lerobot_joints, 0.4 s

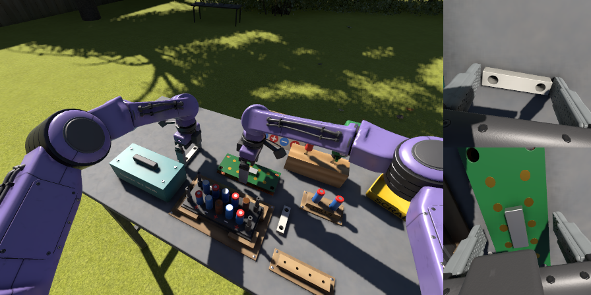R joints 101 20 71 78 -49 -93 16, 560 -70 37, 0 0 -100, 91 -41 0, 94. L joints 111 6 31 55 -14 -76 -69, 641 147 15, 0 0 -100, 91 -41 0, 94. Torso joints 672. Base. Head 3 45. Camera 131 4 570, 70 3 -71, 5 -100 0
{"right_j1.pos": 101.0, "right_j2.pos": 20.4, "right_j3.pos": 70.9, "right_j4.pos": 78.4, "right_j5.pos": -48.9, "right_j6.pos": -92.5, "right_j7.pos": 16.4, "right_grip.pos": 100, "left_j1.pos": 110.8, "left_j2.pos": 5.6, "left_j3.pos": 31.5, "left_j4.pos": 55.0, "left_j5.pos": -13.9, "left_j6.pos": -75.7, "left_j7.pos": -68.7, "left_grip.pos": 100, "t1.pos": 672.4, "forward.pos": 0.0, "left.pos": 0.0, "turn_left.pos": 0.0, "pan.pos": 2.7, "tilt.pos": 45.5}

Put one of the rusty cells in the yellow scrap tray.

{"right_j1.pos": 102.3, "right_j2.pos": 20.4, "right_j3.pos": 70.9, "right_j4.pos": 78.5, "right_j5.pos": -47.3, "right_j6.pos": -93.6, "right_j7.pos": 16.7, "right_grip.pos": 100, "left_j1.pos": 110.9, "left_j2.pos": 5.6, "left_j3.pos": 31.5, "left_j4.pos": 55.1, "left_j5.pos": -14.0, "left_j6.pos": -75.7, "left_j7.pos": -68.7, "left_grip.pos": 100, "t1.pos": 672.4, "forward.pos": 0.0, "left.pos": 0.0, "turn_left.pos": 0.0, "pan.pos": 2.8, "tilt.pos": 45.5}
